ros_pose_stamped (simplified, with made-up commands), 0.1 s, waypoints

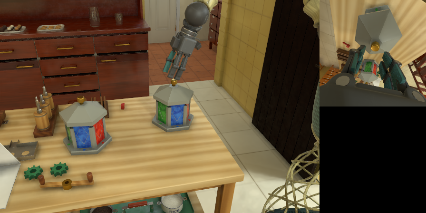R 665 -239 229, 37 12 -92, -33 95 -1, 49. Camera 682 757 641, 3 -87 -50, -100 -3 0
pose: {position: {x: 0.6652, y: -0.2394, z: 0.2294}, orientation: {x: -0.163, y: 0.967, z: 0.027, w: 0.195}}
gripper: {position: 0.0486}

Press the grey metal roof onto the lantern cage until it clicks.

pose: {position: {x: 0.6276, y: -0.2524, z: 0.2779}, orientation: {x: -0.161, y: 0.967, z: 0.027, w: 0.195}}
